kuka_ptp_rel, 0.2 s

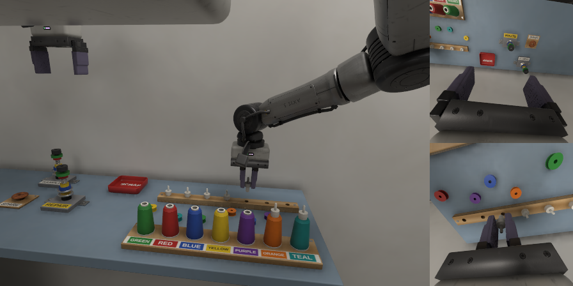R joints 62 30 -100 86 -114 65 -121, 497 -149 89, 1 1 -100, -8 100 1, 17. L joints 72 66 -74 127 -96 94 -121, 405 302 368, 0 0 -100, 0 100 0, 94. Torso joints 592. Base. Camera -161 -188 378, 94 19 -27, 20 -98 2

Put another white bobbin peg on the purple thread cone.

R: PTP_REL {A1 0.48, A2 4.29, A3 -0.78, A4 10.88, A5 -3.10, A6 2.44, A7 6.68}
R: GRIP(10.9)
